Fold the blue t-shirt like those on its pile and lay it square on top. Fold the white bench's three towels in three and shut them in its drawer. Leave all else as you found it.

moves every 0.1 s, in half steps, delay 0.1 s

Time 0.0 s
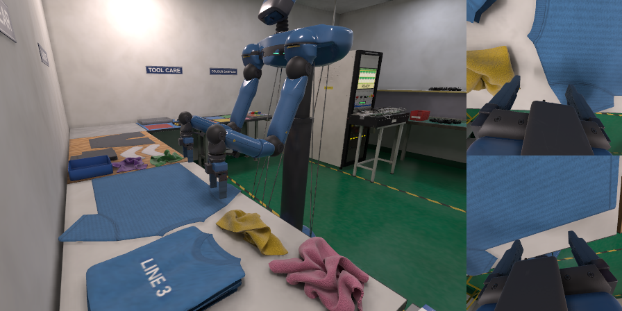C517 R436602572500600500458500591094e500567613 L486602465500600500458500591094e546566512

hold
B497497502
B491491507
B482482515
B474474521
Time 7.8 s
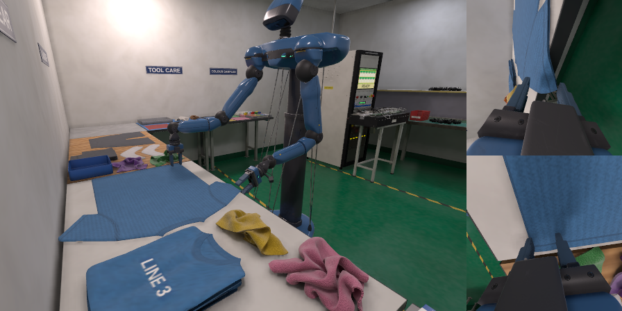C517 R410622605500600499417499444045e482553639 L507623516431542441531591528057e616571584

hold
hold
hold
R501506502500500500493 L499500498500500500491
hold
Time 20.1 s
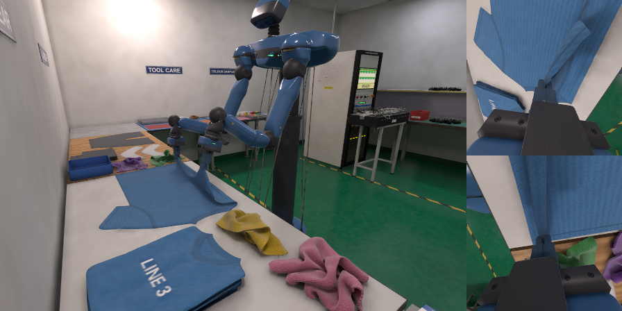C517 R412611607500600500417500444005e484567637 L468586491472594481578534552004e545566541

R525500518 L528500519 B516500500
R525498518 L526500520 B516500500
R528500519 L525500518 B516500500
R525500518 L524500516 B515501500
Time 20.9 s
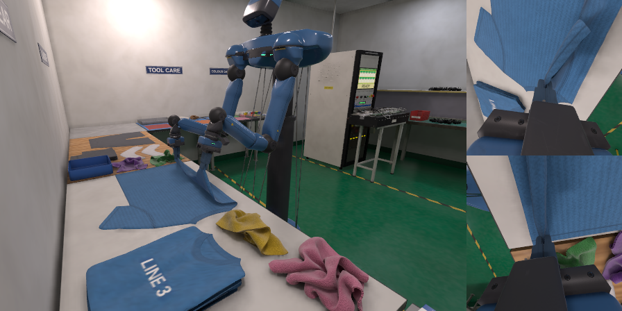C517 R411611606500600500417500444005e483571635 L468586490472594481578534552004e543570540

R520500516 L519498514 B511500500
R518500512 L518500512 B510500500
R517498508 L517502510 B510500500
R513498510 L515500509 B509500500
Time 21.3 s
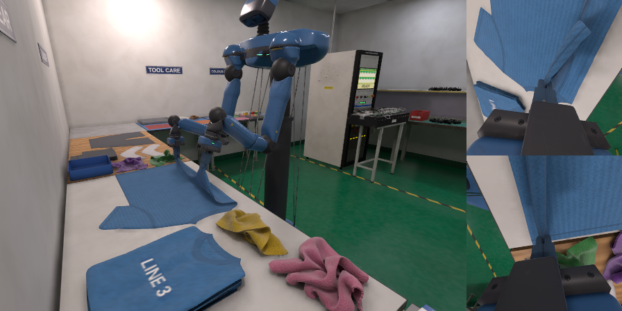C517 R411611606500600500417500444005e484572634 L468586491472594481579534552004e542572539

R510500509 L512500508 B507500500
R509500507 L508498508 B505500500
R509500505 L507498506 B504500500
R506498504 L506498504 B503500500
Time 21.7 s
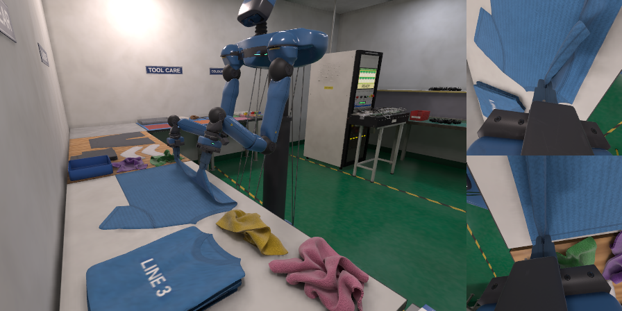C517 R411611606500600500417500444005e483573633 L468586491472594481579534552004e542572539

R503498503 B502500500
L503500501
hold
hold
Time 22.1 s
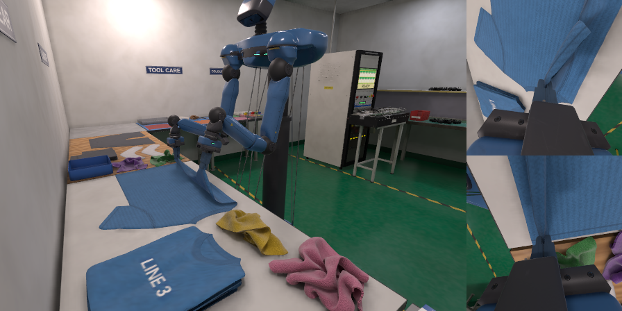C517 R411611606500600500417500444005e483573633 L468586491472594481579534552004e542572539

hold
L499502498
R497502499501500497500 L488510492504500494500
R497504497503500497500 L479520485510500487500
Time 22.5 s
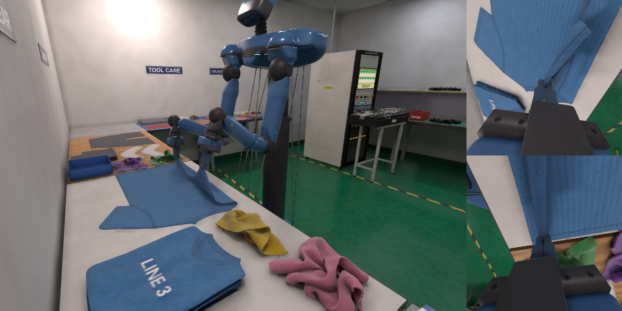C517 R411611606501600500417500444005e483573633 L468586490472594481579533552004e542572539

R494506496503500497500 L475524482511500485500
R494506496503500497500 L476526484509500485500
R494504496505500496500 L477526486509500485500
R497504497504500494500 L479524485511500485500
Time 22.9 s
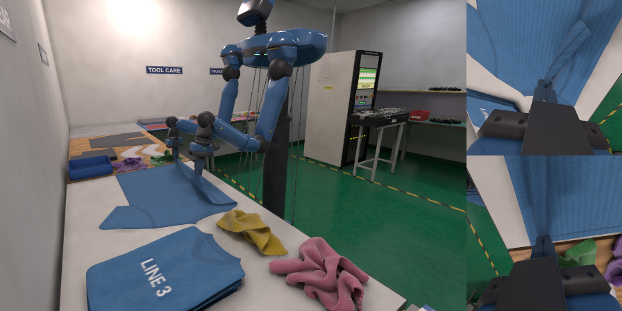C517 R410612606503600502417504444005e481572632 L462592487484598489582520554004e533570533

R497504497502500495500 L481524486512500486500
R497506497503500497500 L481526486510500487500
R497506497503500497500 L482526488509500485500
R497506499503502497500 L483524490509500485500
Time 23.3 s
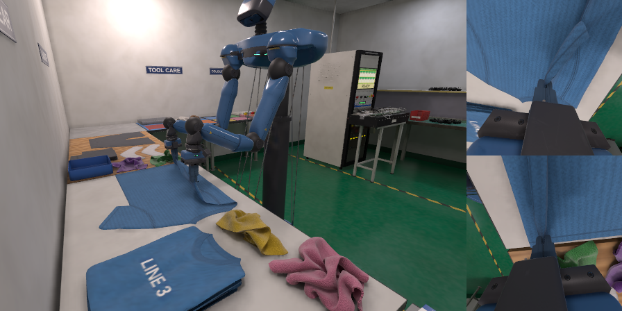C517 R409613605507600505417509444005e478572631 L458598484495600497583506555004e525566528

R496504500503500497500 L485524489510500487500
R497504499503500497500 L485526489508500488500
R497506497503500497500 L487526490508500488500
R497506497502500495500 L487526490508500488500
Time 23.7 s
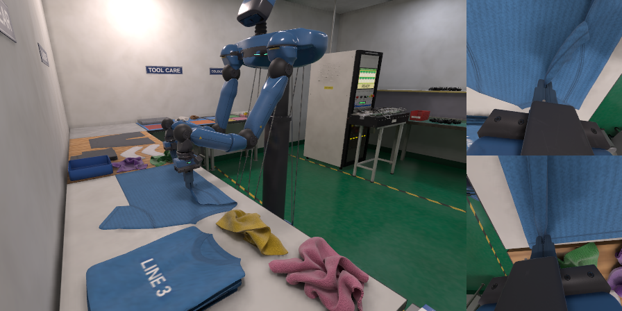C517 R408615605510599507417512445005e476571630 L454604481506600504583493555004e517561523

R497506499 L487526490508500488500
R497506499503500497500 L488526492508500488500
R499506498503500497500 L488526492508500488500
R499504498503500497500 L489526494508500488500
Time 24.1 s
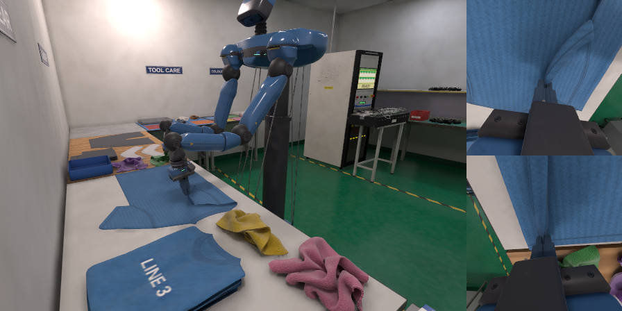C517 R408616604513599509418516445005e473570629 L451610479516598510582481554004e510555518

R499506498503500497500 L491526493508500488500
R497504499503500497500 L491524495507500491500
R498502501501500497500 L497514497504498494500
R500500500 L500504500
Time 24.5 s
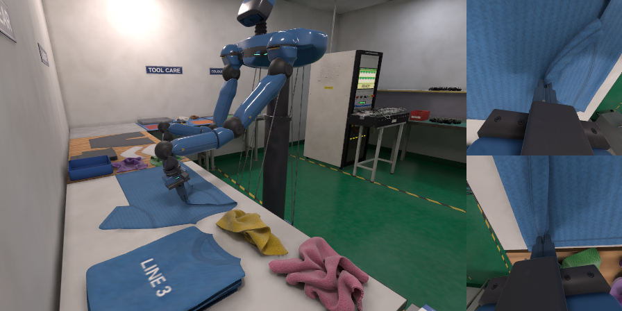C517 R407617604516598511418519446005e472570628 L449616478524596516580471553004e501545512

L500500500500500500500
hold
hold
hold
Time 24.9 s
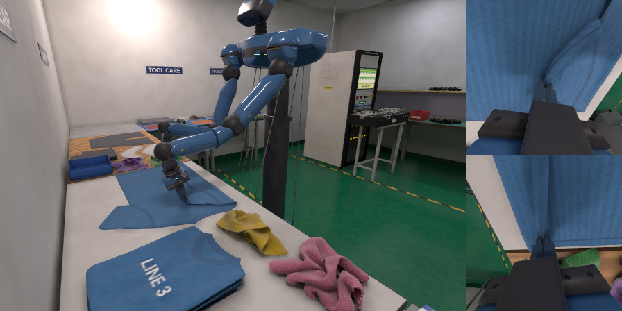C517 R407617604516598510418519446005e471570628 L449616478524596516580471553004e500544511

hold
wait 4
R500500500500500500508 L500498500500500500510
R497502499500500500521 L499498498500500500523
R497502497 L497500499
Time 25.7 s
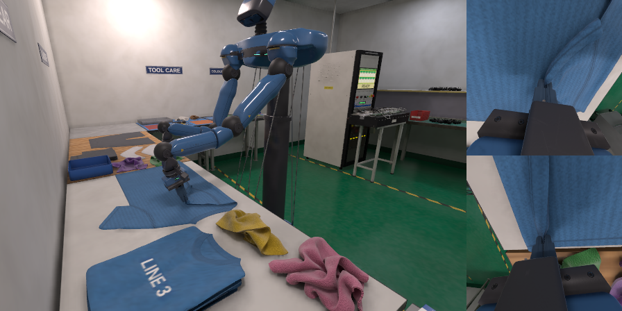C517 R407617604516598510418519446005e471570628 L449616478524596516580471553004e500544511

R494500496500500500533 L495500498500500500536
R494500496 L494500496
R491500495500500500506 L493500494498500501518
R488498492 L490498491496500506500
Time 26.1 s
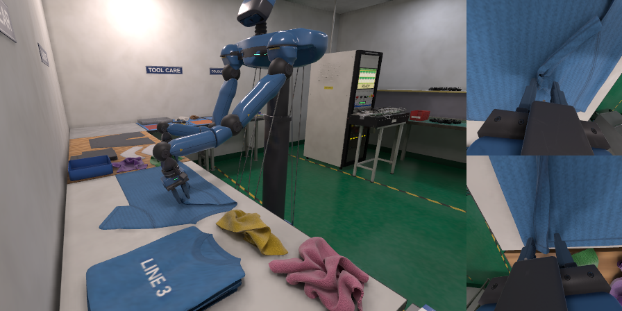C517 R406618603516598511418519446040e470569627 L448616478524596516580471553038e499542511

R484498487 L485496491495500509500
R479500485 L481496486494500511500
R473500483500500500503 L476496484492500512503
R470498480 L476498484491500510500
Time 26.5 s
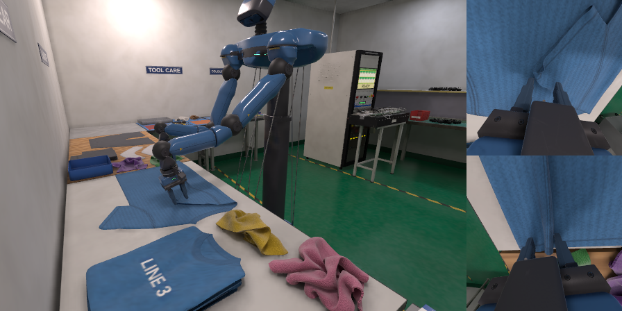C517 R402618601516598511418519446041e466568625 L445616475519597513581478554042e499542511

R469498478 L477496486491500510500
R469500478 L482494488492500512500
R472498479 L490494491492500512500
R474494480497500503500 L497492497494500511500
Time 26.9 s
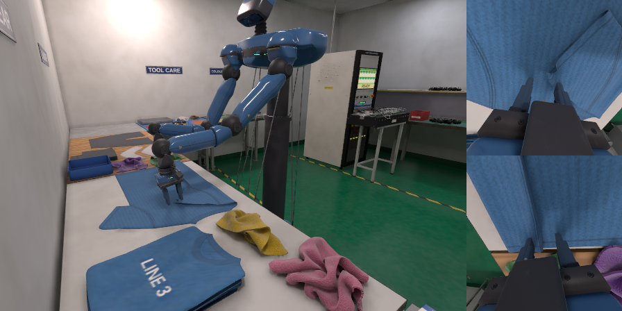C517 R395618596516598511418519446044e459564622 L440615472510599506583488555045e500543511

R475492482496500506500 L500486500493500509500
R478488483495500509500 L500482500493500509500
R478482483495500509500 L501478502495500509500
R477476482494500507500 L503474501495500509500
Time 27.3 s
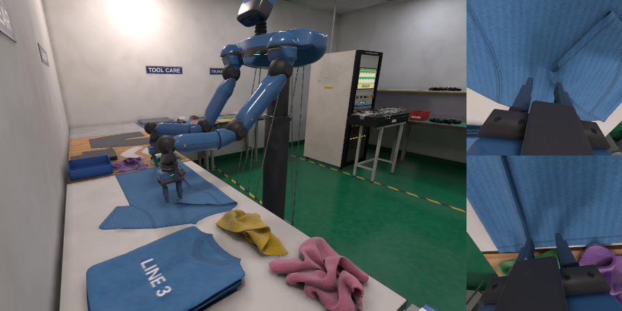C517 R390616592512599508418515445044e455562620 L439612471502600501583498555045e505549514

R479470481496500506500 L502468499493500509500
R481466482496500506500 L503466501493500509500
R481462482494500507500 L503462501493500509500
R481460482495500509500 L503458501495500509500
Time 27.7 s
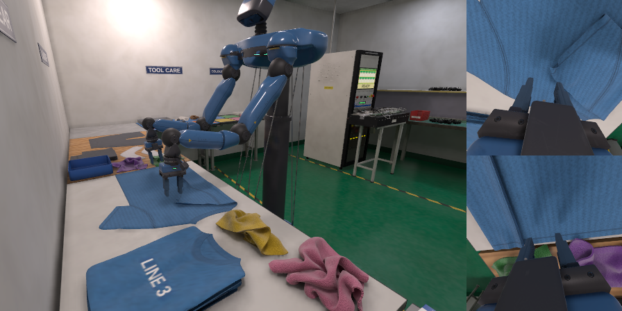C517 R385610588507600505417509445044e453560618 L439605472495600496583506555045e509554517

R481456480497500508500 L503456503495500509500
R481454480496500506500 L503452503493500509500
R484456483496500506500 L503456503495500509500
R492472491497500503500 L501472502497500503500
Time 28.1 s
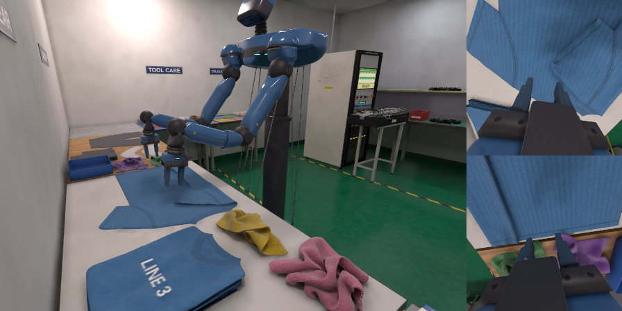C517 R380600583502600501417502445044e450558616 L440595472487599492582515555045e512557519

L500490500
hold
hold
B501500500
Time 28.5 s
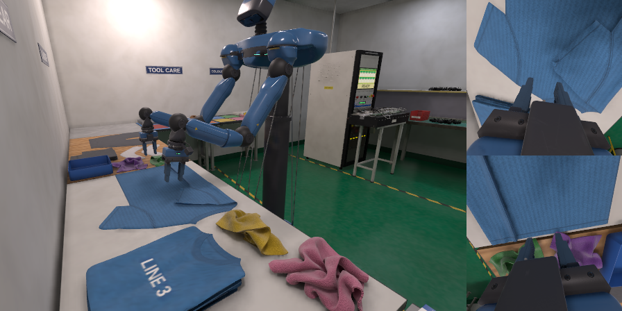C517 R379597582500600500417500445044e449557615 L440592472486599490582517555045e513557520

R500500500 B504500500
B509500500
B514500500
B518500500
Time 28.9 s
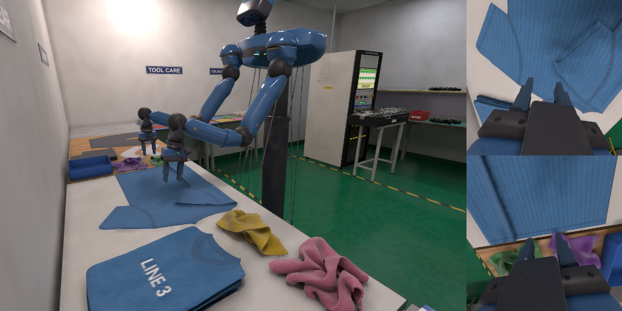C517 R377597581500600500417500445044e448557614 L438591471486598490582517555045e511557519

B522500500
B525500500
B528500500
B530500500
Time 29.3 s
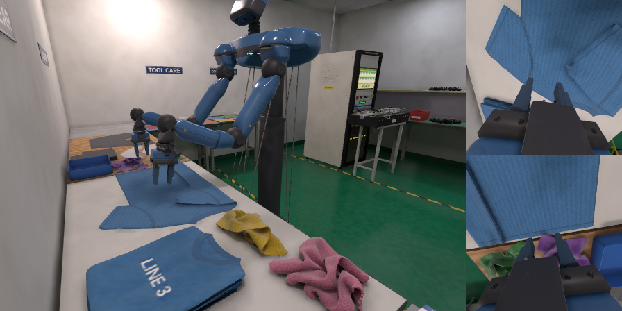C517 R368597575500600500417500445044e440557609 L430592465486599490582517555045e503557513

B531500500
B531500499
B531500499
B530500500
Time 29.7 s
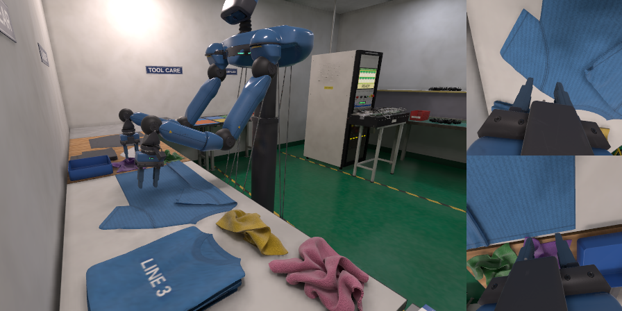C517 R357597567500600500417500445044e428557602 L417592457486599490582517554045e492557506

B529500500
B528500500
B525500500
B521500500
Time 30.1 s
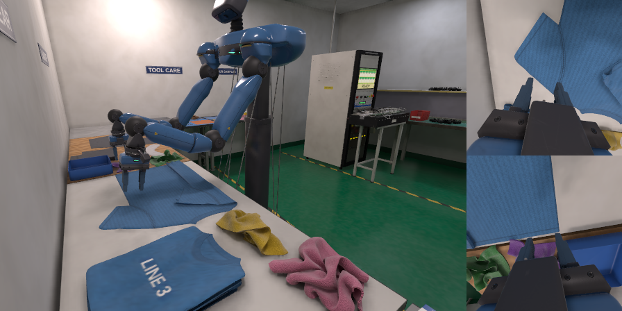C517 R346597560500600500417500445044e417557594 L407592450486599490582517554045e480557499

B517500500
B514500500
B509500500
B504500500
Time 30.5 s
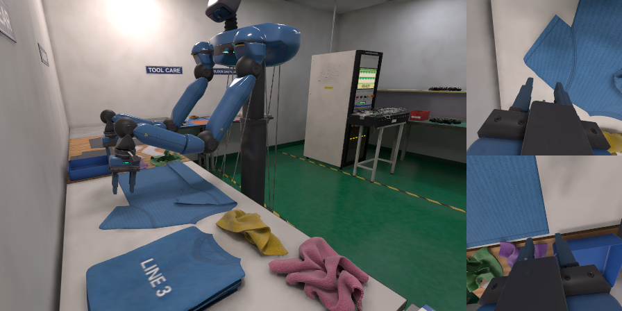C517 R340597556500600500417500445044e410557590 L401592446486599490582517554045e474557494

hold
hold
R503500501 L503500501
R500510500e500512500 L500510500e500512500
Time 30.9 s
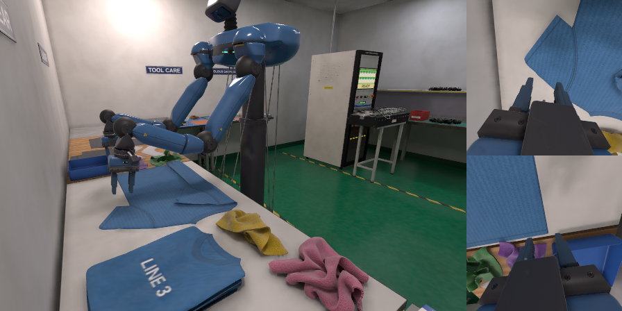C517 R340597556500600500417500445044e410557589 L401592446486599490582517554045e473557493

R499528498e500528500 L500528500e500528500
R499542498e500538500 L500542500e500538500
R500548500e501542502 L499548498e501540502
R501546502e501542502 L500546500e500540500
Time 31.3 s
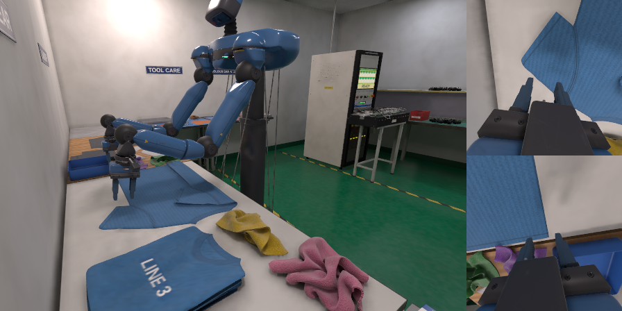C517 R340604556500600500417500445044e410562589 L400599446486599490582517555045e473562494

R501540502e500540500 L501540502e500540500
R500532500e497538499 L501534502e500538500
R500520500e497534499 L500522500e497534499
hold
